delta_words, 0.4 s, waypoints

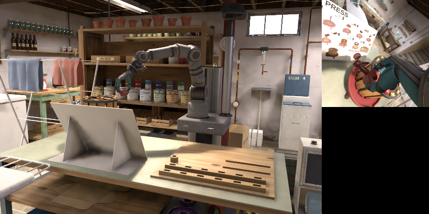R -200 169 1476, 0 100 0, -94 0 -34, 28, tips 13 17 105, 19 58 105, 3 57 105. Base. Camera 461, 0 17 99, 100 -1 0

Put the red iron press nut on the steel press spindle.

R left 104 up 41 away 68 cw 4 close 15t503518496i498488497m500496499 B500500500
